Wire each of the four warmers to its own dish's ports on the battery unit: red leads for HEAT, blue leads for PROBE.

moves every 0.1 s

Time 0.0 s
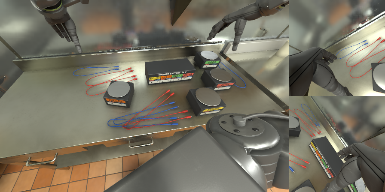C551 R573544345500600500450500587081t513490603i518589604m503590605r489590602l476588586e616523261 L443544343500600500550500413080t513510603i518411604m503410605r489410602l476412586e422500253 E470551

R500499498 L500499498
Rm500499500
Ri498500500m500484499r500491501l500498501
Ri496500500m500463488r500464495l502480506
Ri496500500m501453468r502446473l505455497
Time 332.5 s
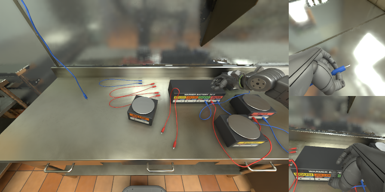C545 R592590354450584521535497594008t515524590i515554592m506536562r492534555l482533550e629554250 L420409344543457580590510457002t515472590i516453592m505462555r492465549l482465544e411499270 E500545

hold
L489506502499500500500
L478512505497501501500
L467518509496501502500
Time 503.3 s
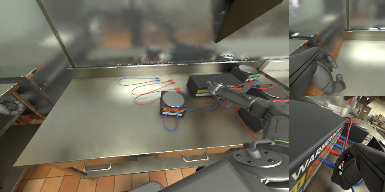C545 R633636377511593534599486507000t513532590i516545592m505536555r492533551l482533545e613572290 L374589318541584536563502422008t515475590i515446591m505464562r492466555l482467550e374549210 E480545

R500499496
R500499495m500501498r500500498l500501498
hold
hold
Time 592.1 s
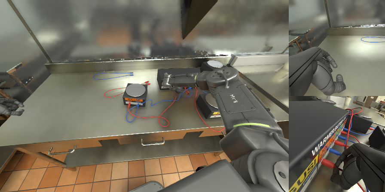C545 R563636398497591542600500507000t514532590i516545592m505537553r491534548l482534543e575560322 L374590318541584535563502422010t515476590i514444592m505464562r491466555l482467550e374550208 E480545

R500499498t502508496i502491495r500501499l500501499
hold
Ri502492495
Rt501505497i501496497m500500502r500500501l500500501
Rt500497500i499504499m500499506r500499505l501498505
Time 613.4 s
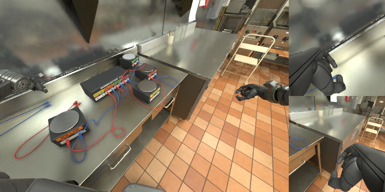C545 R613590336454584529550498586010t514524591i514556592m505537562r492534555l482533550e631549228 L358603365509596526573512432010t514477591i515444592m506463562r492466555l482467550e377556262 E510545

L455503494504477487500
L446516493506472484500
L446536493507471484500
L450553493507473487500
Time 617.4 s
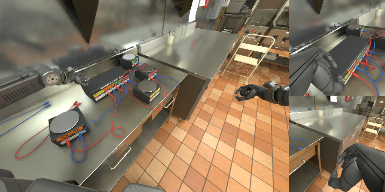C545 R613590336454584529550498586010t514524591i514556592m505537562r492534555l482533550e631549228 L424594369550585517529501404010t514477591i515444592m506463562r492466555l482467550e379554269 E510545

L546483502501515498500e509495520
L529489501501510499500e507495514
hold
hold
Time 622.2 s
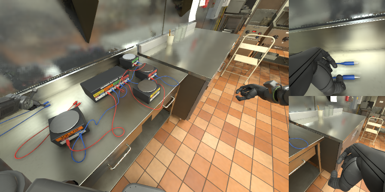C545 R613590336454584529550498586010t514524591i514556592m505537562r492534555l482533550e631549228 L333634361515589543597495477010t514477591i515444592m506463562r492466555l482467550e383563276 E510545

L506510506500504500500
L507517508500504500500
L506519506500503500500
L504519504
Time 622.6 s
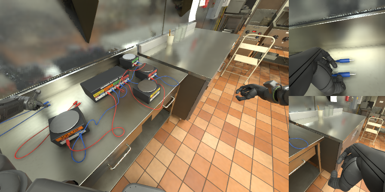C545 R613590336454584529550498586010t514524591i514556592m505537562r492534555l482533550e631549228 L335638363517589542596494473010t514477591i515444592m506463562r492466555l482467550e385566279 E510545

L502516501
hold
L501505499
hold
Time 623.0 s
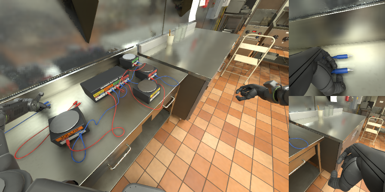C545 R613590336454584529550498586010t514524591i514556592m505537562r492534555l482533550e631549228 L335642364517589542596494472010t514477591i515445591m506463562r492466555l482467550e387569282 E510545

hold
hold
L500500499500501500500t500497500i500502501
Lt500495500i500504501
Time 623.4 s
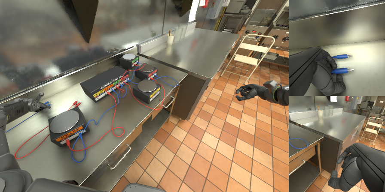C545 R613590336454584529550498586010t514524591i514556592m505537562r492534555l482533550e631549228 L335642364517589542596495472009t514476591i515445591m506463562r492466555l482467550e387570282 E510545

L501499499
L501499499i500505501
L501497499i500505501
L501493498t500499500i500505500
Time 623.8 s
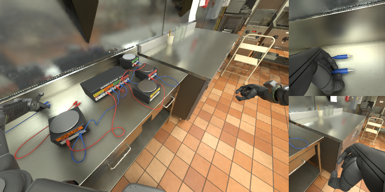C545 R613590336454584529550498586010t514524591i514556592m505537562r492534555l482533550e631549228 L335642364517589542596495472003t514472591i515449592m506463562r492466555l482467550e387569281 E510545

L501487498t501501499i501502499
L500479498t501497498i501504497m500500498r500500499l500500499
L501472499t501497497m500500497r500500497l501500498
L501469499t500498498
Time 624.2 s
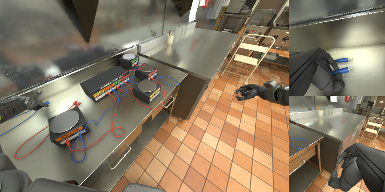C545 R613590336454584529550498586010t514524591i514556592m505537562r492534555l482533550e631549228 L335638363517589542596495472002t515473590i516452591m506463561r492466555l482467550e385566279 E510545

L501476499t500497499i500504499m500500497l501500498
L501485499m500500497r500500498l500500498
Lt500496499r500500498l500500498
Lt500495499m500500497r500500498l500500498
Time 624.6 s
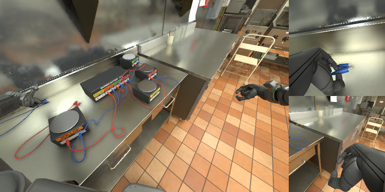C545 R613590336454584529550498586010t514524591i514556592m505537562r492534555l482533550e631549228 L335631364517589542596495472002t515473590i515453591m506463557r492466551l482467547e383563276 E510545

hold
hold
L500509498i501504498r499499499l500499499
L500518498
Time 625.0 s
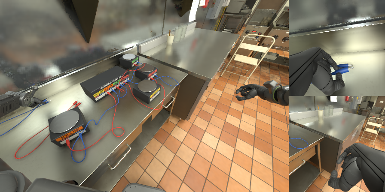C545 R613590336454584529550498586010t514524591i514556592m505537562r492534555l482533550e631549228 L335631364518589542596495472001t515472591i515453592m506463555r492466550l482467545e383563276 E510545

L501525499
L501526499
L501521499
L500515498e508508510
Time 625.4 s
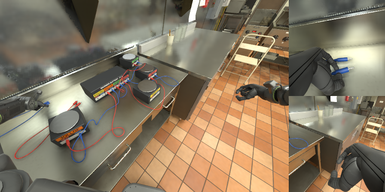C545 R613590336454584529550498586010t514524591i514556592m505537562r492534555l482533550e631549228 L335640364518589542596494471001t515472591i516453592m506463555r491465549l482466545e385567280 E510545

L500508499
hold
hold
hold
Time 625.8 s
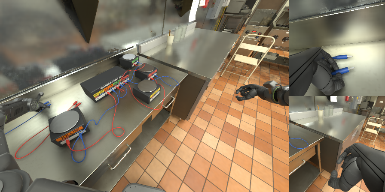C545 R613590336454584529550498586010t514524591i514556592m505537562r492534555l482533550e631549228 L335642364518589542596494471001t515472591i516453592m506463555r491465549l482466545e387569282 E510545

hold
hold
Lt500498499i500502499
Lt500499500i500501500
Lt500501500i500499500
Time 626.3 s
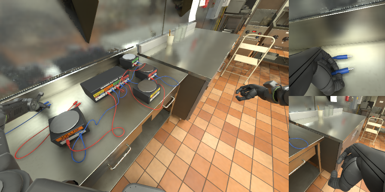C545 R613590336454584529550498586010t514524591i514556592m505537562r492534555l482533550e631549228 L335642364518589542596495472002t514473591i516453592m506463555r491465549l482466545e387569282 E510545

Lt500502500i500498500
Lt500503500i500497500
Lt500503500i500497500
Lt500504500i499494500m500500503r500500502l500500501
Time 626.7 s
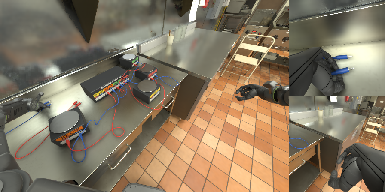C545 R613590336454584529550498586010t514524591i514556592m505537562r492534555l482533550e631549228 L335642364518589542596495472007t514476591i516449592m506463555r491465549l482466545e387569282 E510545

Lt500502500m500500505l500502502
Lm500500505l501502503
Lm500500504r500500502
hold
Lt500499499m500500502r500500502l500500501
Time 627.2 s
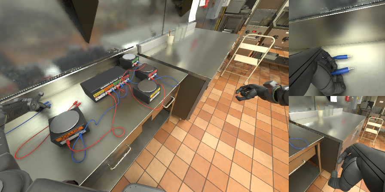C545 R613590336454584529550498586010t514524591i514556592m505537562r492534555l482533550e631549228 L335642364518589542596495472010t514477591i515445592m506463561r491466553l482468548e387569282 E510545

L501497499l500500501
L501495499r500500502
L500489497l500500501
L498483495
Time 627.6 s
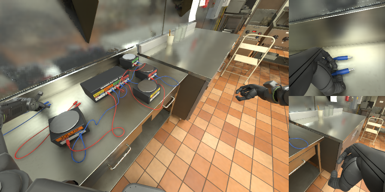C545 R613590336454584529550498586010t514524591i514556592m505537562r492534555l482533550e631549228 L335640363517589542596495472009t514476590i515445592m506463562r491466554l482468549e386568281 E510545

L497479493r500500501l500499501
L495479491
L496483492
L497489494
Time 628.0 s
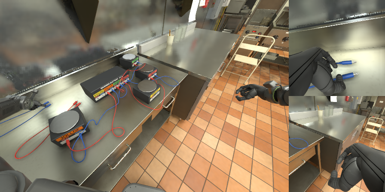C545 R613590336454584529550498586010t514524591i514556592m505537562r492534555l482533550e631549228 L333635361517589542596495472009t514476590i515445592m506463562r492466555l482467550e383564277 E510545

hold
hold
hold
L505505505500505500500t500502500i500498499
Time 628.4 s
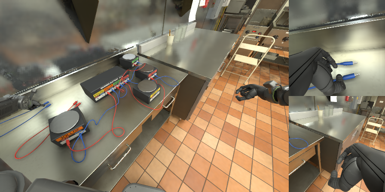C545 R613590336454584529550498586010t514524591i514556592m505537562r492534555l482533550e631549228 L333634361518589542596495471009t514476590i515445592m506463562r492466555l482467550e383563276 E510545

L509510511500511500500
L512514516500515500500i500499500
L511515517500516500500
L508515512501512501500
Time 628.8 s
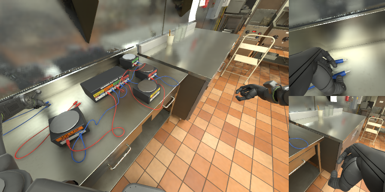C545 R613590336454584529550498586010t514524591i514556592m505537562r492534555l482533550e631549228 L337638366524589539590494457012t514478590i515444592m506463562r492466555l482467550e386568281 E510545

L505513506
L502512501
L501510499500501500500
hold
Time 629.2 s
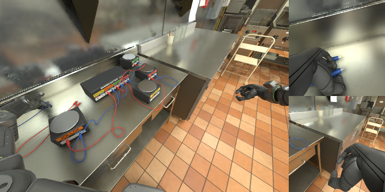C545 R613590336454584529550498586010t514524591i514556592m505537562r492534555l482533550e631549228 L337642367525589538588495454012t514478590i515444592m506463562r492466555l482467550e390574284 E510545

hold
hold
Lm499500501
hold
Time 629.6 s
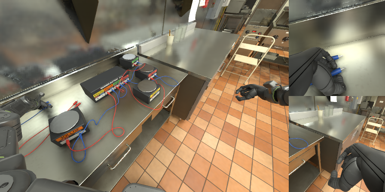C545 R613590336454584529550498586010t514524591i514556592m505537562r492534555l482533550e631549228 L337642367525589538588495454012t514478590i515444591m506464561r492466555l482467550e391575285 E510545

hold
Lt500495500i500505500
hold
Li500505500
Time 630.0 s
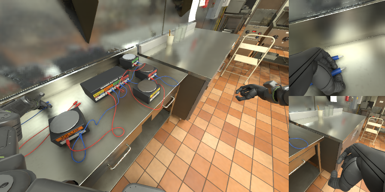C545 R613590336454584529550498586010t514524591i514556592m505537562r492534555l482533550e631549228 L337642367525589538588495454006t514474590i515448591m505464561r492466555l482467550e391575285 E510545

Li500505500
Lt500499500i500505500
Lt500499500i500505500
Lt500498500i500499500
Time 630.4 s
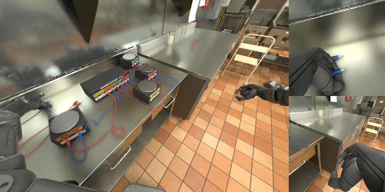C545 R613590336454584529550498586010t514524591i514556592m505537562r492534555l482533550e631549228 L337642367525589538588495454002t514473590i515452592m505464561r492466555l482467550e391575285 E510545

Lt500501500i500501500
Lt500499499i500503499m500500501
Lt501496498i501506498m500500498r500500498l501500498
Lt501494497i501507496
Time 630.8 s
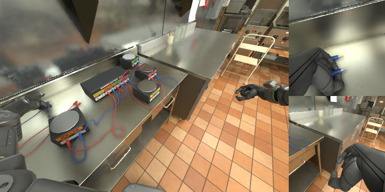C545 R613590336454584529550498586010t514524591i514556592m505537562r492534555l482533550e631549228 L337643367525589538588495454001t515472590i516453591m505464560r492466554l482467549e391575285 E510545

Li501505497m500500497r500500498
L501498499t501493498i501506498m500500497r500500498l501500498
L502493501r500500498
L503489504t501495498i501505498m500500497r500500498l500500498
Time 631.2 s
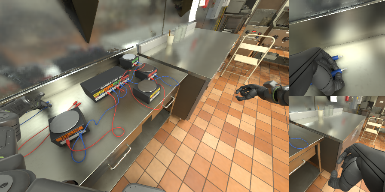C545 R613590336454584529550498586010t514524591i514556592m505537562r492534555l482533550e631549228 L338642367525589538588495454000t515472590i516453592m505464557r492466552l483467547e391575285 E510545

L506486510t500497499i500503499r500500498l500500498
L509488515t500498499i500502499m500499498r500500498
L511492520m500499500r500499498l500499499
L511497518
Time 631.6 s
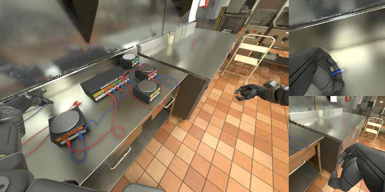C545 R613590336454584529550498586010t514524591i514556592m505537562r492534555l482533550e631549228 L340639373525589538588495453001t515472590i515453592m505463555r492465550l482467545e393574288 E510545

L509500512e526515524
L505502505m500500501e520510516
hold
L501500498
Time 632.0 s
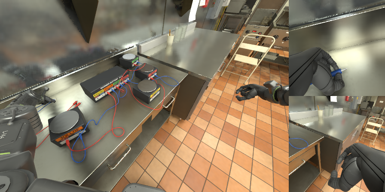C545 R613590336454584529550498586010t514524591i514556592m505537562r492534555l482533550e631549228 L342639375525589538588495454001t515472590i515453592m505463556r492465549l482466545e399578294 E510545

hold
hold
hold
hold
hold
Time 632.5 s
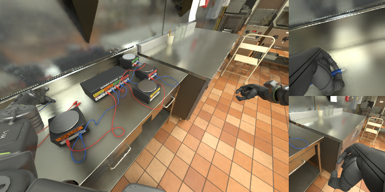C545 R613590336454584529550498586010t514524591i514556592m505537562r492534555l482533550e631549228 L342639375525589538588494454001t515472590i515453592m505463556r492465549l482466545e400578294 E510545

L502501498t500499499i500502499e504503504
Lt500499500i500501500
Lt500501500i500499500
Lt500502500i500498500
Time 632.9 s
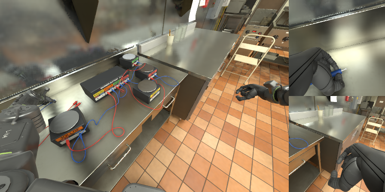C545 R613590336454584529550498586010t514524591i514556592m505537562r492534555l482533550e631549228 L342640375525589538588494454003t514473590i515452592m505463556r492465549l482466545e401578295 E510545

Lt500503500i500497500
Lt500503500i499497500
Lt500504500i499494499m500500502r500500502l500500501
Lt500501500m500501504r500501504
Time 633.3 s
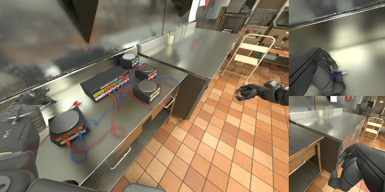C545 R613590336454584529550498586010t514524591i514556592m505537562r492534555l482533550e631549228 L342640375525589538588495454009t514477590i515447592m505463557r492465550l482466545e401578295 E510545

Lm500500505
Lm500500504r500501504l500500501
L500494500502500499500r500500502l500500501e493497496
L499485503503500498500m500500502r500500502l500500501e489491493
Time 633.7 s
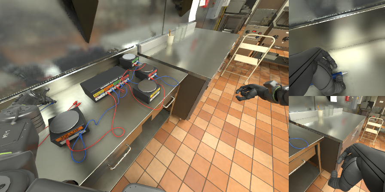C545 R613590336454584529550498586010t514524591i514556592m505537562r492534555l482533550e631549228 L342639375526589538588495454009t514476590i514445591m505463561r492466555l482466547e400578295 E510545

L497473506506500497500l500500501
L495461508508501495500l500500501
L495455508509501494500l500500501
L495455507509501495500l500500501
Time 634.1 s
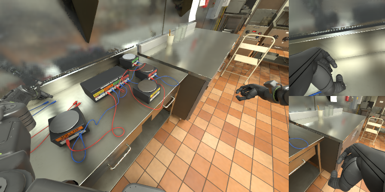C545 R613589336454584529550498586010t514524591i514556592m505537562r492534555l482533550e631549228 L340628378530584545588494453009t514476590i514445591m505464562r492466555l482466548e396573293 E510545

L496461506508501495500l501501503
L497468504507501496500l501501502
L498477502l500500501
L499487500503500499500
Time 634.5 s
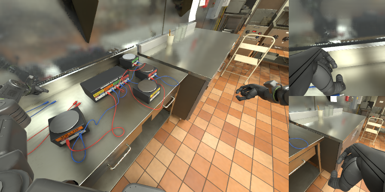C545 R613589336454584529550498586010t514524591i514556592m505537562r492534555l482533550e631549228 L339618380534580550587493451009t514476590i514445591m505464562r492466555l482467550e395569292 E510545

L500493499
Ll500500501
hold
hold
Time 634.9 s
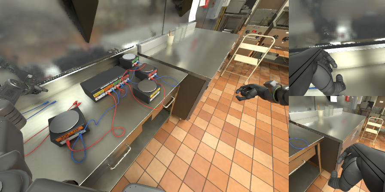C545 R613589336454584529550498586010t514524591i514556592m505537562r492534555l482533550e631549228 L339617380534579551587494452010t514476590i514445591m505464562r492466555l482467550e393568290 E510545

hold
L501481499
L501462499
L501438498
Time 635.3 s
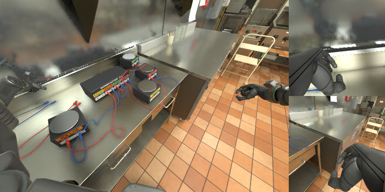C545 R613590336454584529550498586010t514524591i514556592m505537562r492534555l482533550e631549227 L339611380534579551587494452009t514476590i514445591m505464562r492466555l482467550e391565288 E510545

L501424497
L501416497
L501423497500499500500
L502467494498494501500
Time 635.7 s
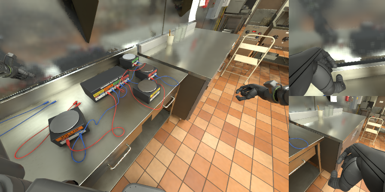C545 R613589336454584529550498586010t514524591i514556592m505537562r492534555l482533550e631549228 L339586380533579551588494452009t514476590i514445591m505464562r492466555l482467550e386555283 E510545

L502517490496488502500
L502551483492480503500e488507479
L502563478490474504500e491507485
L502569477490473504500
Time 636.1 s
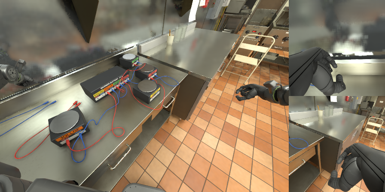C545 R613590336454584529550498586010t514524591i514556592m505537562r492534555l482533550e631549228 L339598376522584550595494469009t514476590i514445591m505464562r492466555l482467550e383556278 E510545

L503574480491476503500
L502576486493482502500
L502572491
L501561495497494501500
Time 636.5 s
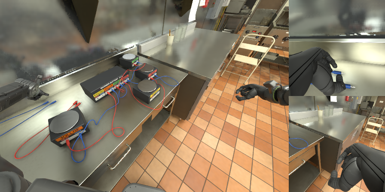C545 R613590336454584529550498586010t514524591i514556592m505537562r492534555l482533550e631549228 L339624371509588546599495491009t514476590i514445591m505464562r492466555l482467550e385561281 E510545

L501547496
L501529497
hold
hold
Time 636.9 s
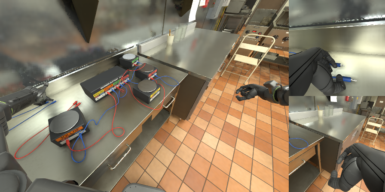C545 R613590336454584529550498586010t514524591i514556592m505537562r492534555l482533550e631549228 L339634371507589545600495493009t514476590i514445591m505464562r492466555l482467550e388566284 E510545

hold
hold
L498499497500505500500
L497499496500511500500
L496499494500513499500
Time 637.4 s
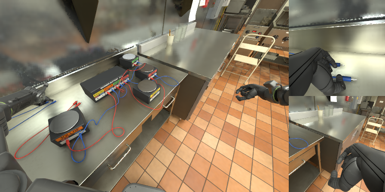C545 R613590336454584529550498586010t514524591i514556592m505537562r492534555l482533550e631549228 L339634371509589545599495491009t514476590i514445591m505464562r492466555l482467550e388567284 E510545

L496499495501513500500
hold
hold
L500499498500502500500
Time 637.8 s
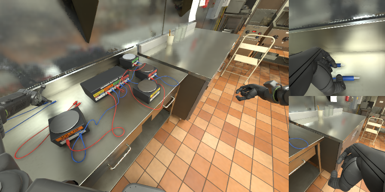C545 R613590336454584529550498586010t514524591i514556592m505537562r492534555l482533550e631549228 L338634370514589544598495479009t514476590i514445591m505464562r492466555l482467550e387567282 E510545

hold
hold
hold
L504504502
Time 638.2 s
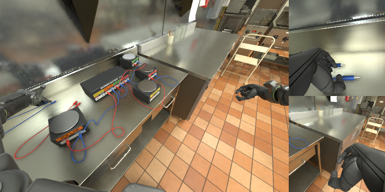C545 R613590336454584529550498586010t514524591i514556592m505537562r492534555l482533550e631549228 L338634369515589543597495477009t514476590i514445591m505464562r492466555l482467550e387567282 E510545

L507510505500499500500
L508516506
L507519504
L504519502
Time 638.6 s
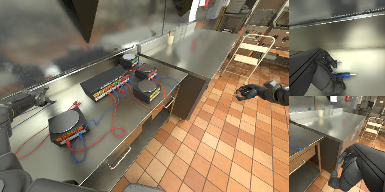C545 R613590336454584529550498586010t514524591i514556592m505537562r492534555l482533550e631549228 L340638371515589543597495478009t514476590i514445591m505464562r492466555l482467550e389570285 E510545

L502515500
L501510499
hold
hold
